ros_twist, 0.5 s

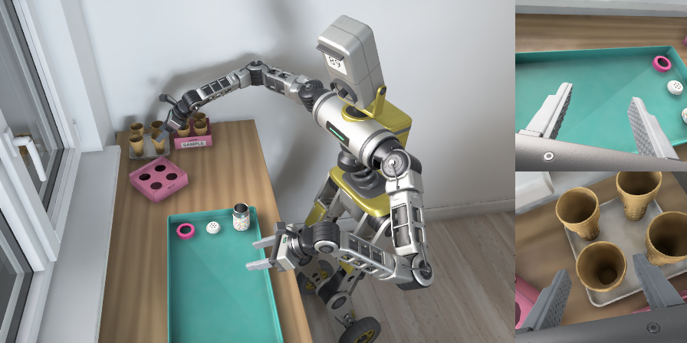R 524 -566 95, 58 -33 -75, -50 -87 0, 66. L 534 239 222, 62 -55 -56, -66 -75 0, 60. Base. Camera 881 898 1147, -36 -67 -65, -88 48 0

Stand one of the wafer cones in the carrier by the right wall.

right_twist: {linear: {x: 0.021, y: -0.010, z: -0.034}, angular: {x: 0.00, y: 0.00, z: 0.00}}
right_gripper: {position: 0.066}
left_twist: {linear: {x: 0.000, y: 0.000, z: 0.000}, angular: {x: 0.00, y: 0.00, z: 0.00}}
left_gripper: {position: 0.060}
cmd_vel: {linear: {x: 0.000, y: 0.000}, angular: {z: 0.000}}
